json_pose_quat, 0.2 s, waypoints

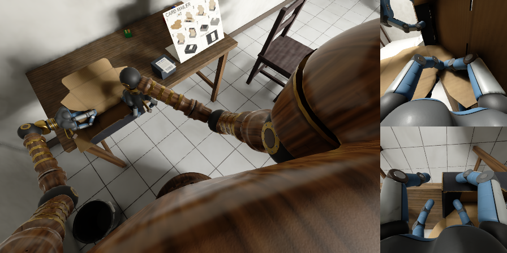R 656 -13 860, 24 5 -97, 54 83 17, 91, tips 0 -57 178, 54 0 177, 0 53 177, -53 0 178. L 746 230 853, 20 -92 -34, -66 13 -74, 6, tips 0 12 169, 10 1 167, -3 -13 169, -11 -2 169. Base. Camera 87 -27 1633, 37 -20 -91, -47 -88 0
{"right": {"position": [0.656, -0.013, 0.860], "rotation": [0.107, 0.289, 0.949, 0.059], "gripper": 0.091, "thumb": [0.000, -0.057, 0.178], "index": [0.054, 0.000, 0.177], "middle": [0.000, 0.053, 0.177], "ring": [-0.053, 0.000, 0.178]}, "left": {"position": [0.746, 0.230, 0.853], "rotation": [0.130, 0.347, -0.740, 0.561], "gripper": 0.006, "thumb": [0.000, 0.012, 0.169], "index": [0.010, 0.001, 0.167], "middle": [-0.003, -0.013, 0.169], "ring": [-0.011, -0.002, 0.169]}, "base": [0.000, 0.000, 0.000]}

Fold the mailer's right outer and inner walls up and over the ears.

{"right": {"position": [0.656, -0.010, 0.848], "rotation": [0.037, 0.291, 0.956, 0.019], "gripper": 0.089, "thumb": [0.000, -0.057, 0.177], "middle": [0.000, 0.052, 0.177], "ring": [-0.052, 0.000, 0.177]}, "left": {"position": [0.744, 0.227, 0.846], "rotation": [0.133, 0.348, -0.741, 0.558], "gripper": 0.000, "thumb": [0.000, 0.006, 0.164], "index": [-0.004, 0.000, 0.158], "middle": [0.000, 0.005, 0.157], "ring": [0.006, 0.000, 0.156]}}
